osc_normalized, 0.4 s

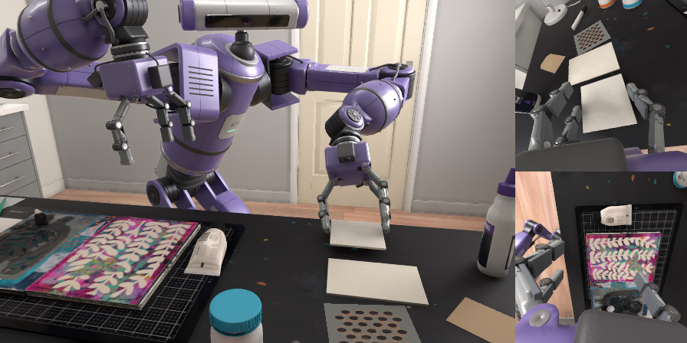R 303 -440 189, 11 7 -99, 24 -97 -4, 128. L 596 -212 42, 46 -65 -60, -87 -45 -19, 97. Camera 868 -825 381, -61 72 -34, 77 64 -2

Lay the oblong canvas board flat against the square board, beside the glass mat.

[0.448, 0.079, -0.093, 0.013, -0.019, 0.034, -0.80, -0.297, -0.223, 0.014, 0.012, -0.008, 0.001, -0.45]
